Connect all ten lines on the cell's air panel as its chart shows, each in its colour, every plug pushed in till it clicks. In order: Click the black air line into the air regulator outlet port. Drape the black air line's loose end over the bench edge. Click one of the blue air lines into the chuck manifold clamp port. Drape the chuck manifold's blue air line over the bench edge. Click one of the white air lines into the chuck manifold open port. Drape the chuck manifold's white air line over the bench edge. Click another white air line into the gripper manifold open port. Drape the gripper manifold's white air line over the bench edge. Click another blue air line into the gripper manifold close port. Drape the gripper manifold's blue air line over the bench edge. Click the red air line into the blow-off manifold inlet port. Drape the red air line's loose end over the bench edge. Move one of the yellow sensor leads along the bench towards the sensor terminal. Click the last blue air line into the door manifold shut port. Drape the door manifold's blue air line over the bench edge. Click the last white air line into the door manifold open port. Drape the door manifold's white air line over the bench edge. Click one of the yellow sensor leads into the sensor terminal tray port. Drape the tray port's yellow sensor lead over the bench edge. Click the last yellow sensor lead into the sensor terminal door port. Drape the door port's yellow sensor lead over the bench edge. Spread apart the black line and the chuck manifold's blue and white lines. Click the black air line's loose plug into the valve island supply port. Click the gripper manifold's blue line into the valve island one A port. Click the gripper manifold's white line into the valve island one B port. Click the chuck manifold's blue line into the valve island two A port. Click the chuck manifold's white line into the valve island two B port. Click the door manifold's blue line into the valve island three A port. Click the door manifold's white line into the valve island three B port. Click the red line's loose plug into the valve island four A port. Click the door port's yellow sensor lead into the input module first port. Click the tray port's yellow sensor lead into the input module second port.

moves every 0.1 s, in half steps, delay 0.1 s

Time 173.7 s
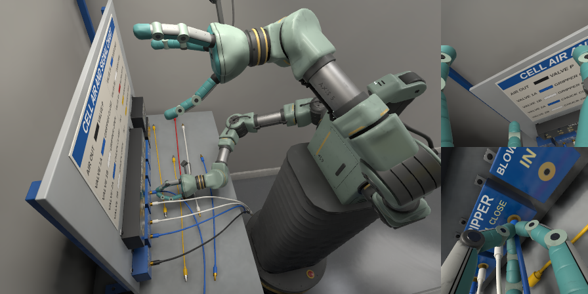C548 R457703370403512479511599503002t500494646i508504647m489505647e536679447 L480550338404517480480500598142t500582647i571459647m429459647e581570306

R498498500t500488501i508505500m495504500
Rt500488501i508506500m494505500
Ri508506501m495505501
Rt500498500i503503500
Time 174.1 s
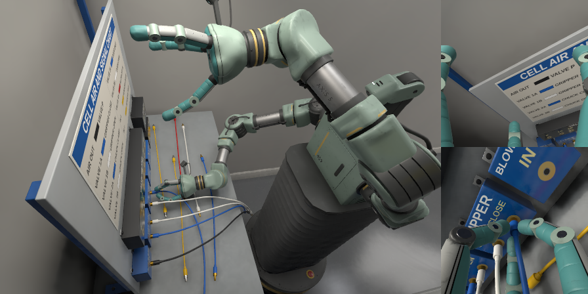C548 R456703370403511479511599503020t500482646i515508646m484509646e536679447 L479550338404518480480500598142t500582647i571459647m429459647e582570305

R506496500i501501500m499500500
Rm500499500
Ri499499500
hold
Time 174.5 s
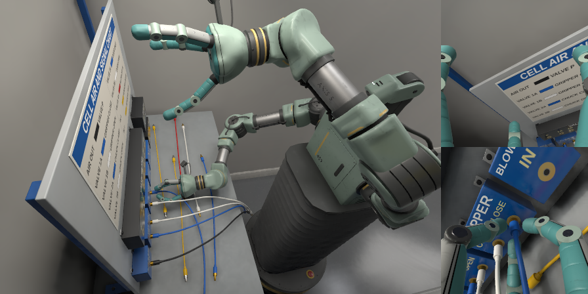C548 R456703371403511479511599503023t500481646i517510646m483509647e536679447 L480550338404517480480500598142t500582647i571459647m429459647e582570305

hold
hold
R506496500498506494500
R512498500498512488500
R516498501499518478500
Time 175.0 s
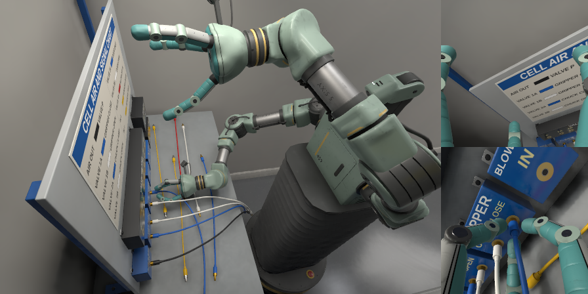C548 R457703371403514482514599502022t500481646i516509646m483509647e536679446 L480550338404517480480500598142t500582647i571459647m429459647e582570305

R520500501501524472500
R520502501501526468500e495500460
R520506503499528466500
R516506505499528466500
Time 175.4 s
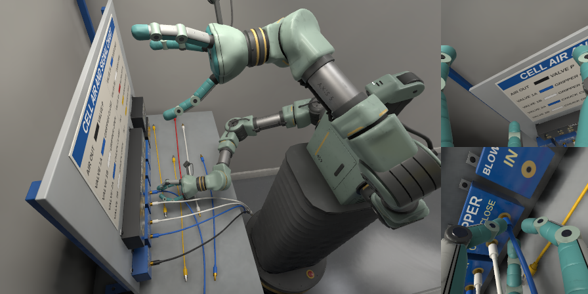C548 R460705372405531496531595499022t500481646i516509646m483509647e536680441 L480550338404517480480500598142t500582647i571459647m429459647e582569305

R516506505499530466500
R514506504499530466500
R514506504499528466500
R512506504501524470500m501501500
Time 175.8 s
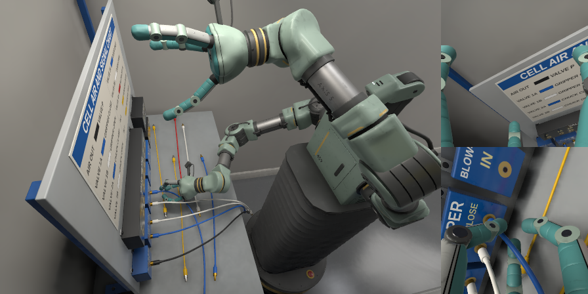C548 R462707373414550511549587491022t500481646i516509646m483509647e536681432 L480550338404517480480500598142t500582647i571459647m429459647e582569305

R510504504501518476500
R508500502500512486500
hold
Rm500499500
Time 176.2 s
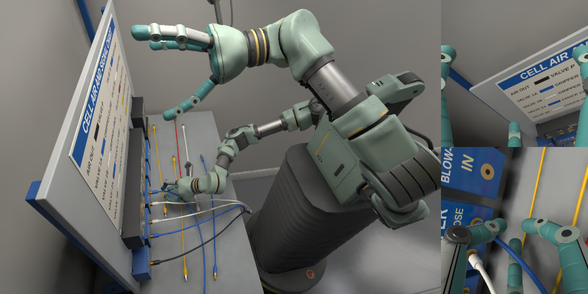C548 R463708374421559518557581487022t500481646i516509646m484510646e536681427 L480550338404517480480500598142t500582647i571459647m429459647e582569305

Rt500504500i497499500m503497500
Rt500505500i497498500
Rt500505500i496498500m504497500
Rt500505500i496498500m504497500
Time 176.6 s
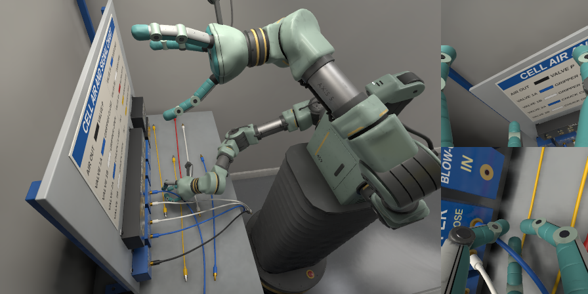C548 R463708374421559519557581487014t500486647i513508646m487508647e536681427 L480550338404517480480500598142t500582647i571459647m429459647e582569305

Rt500505500i496498500m504497500
Rt500505500i496498500m504497500
Rt500505500i496498500m504497500
Rt500505500i496498500m505497500
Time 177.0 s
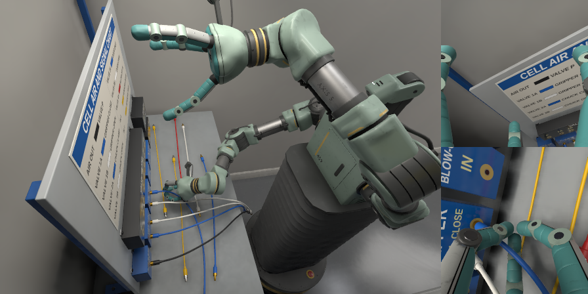C548 R463708374421559519557581487003t500492647i509506646m492505647e536681427 L480550338404517480480500598142t500582647i571459647m429459647e582569305

Rt500505500i496497500m505497500
R508486502500498500500t500506499i496497500m506497499
R514472506498496498500t500507499i495497500m507496499
R526448511496492496500i494496499
